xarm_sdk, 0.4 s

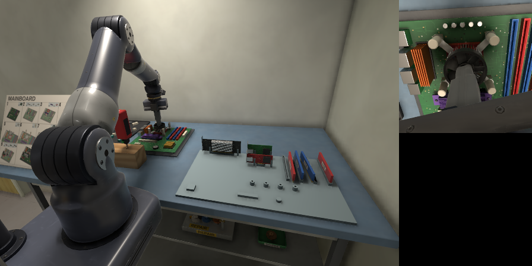R 630 140 75, 0 0 -100, 26 -97 0, 0. Base. Camera -183 -334 424, 86 28 -42, 27 -96 -7
arm.set_servo_cartesian([630.4, 139.6, 75.4, -179.8, -0.2, 15.1])
arm.set_gripper_position(0)
base.move(0.0, 0.0, 0.0)

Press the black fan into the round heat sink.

arm.set_servo_cartesian([631.5, 140.3, 85.4, -179.7, -0.5, 15.1])
arm.set_gripper_position(2)
base.move(0.0, 0.1, 0.0)
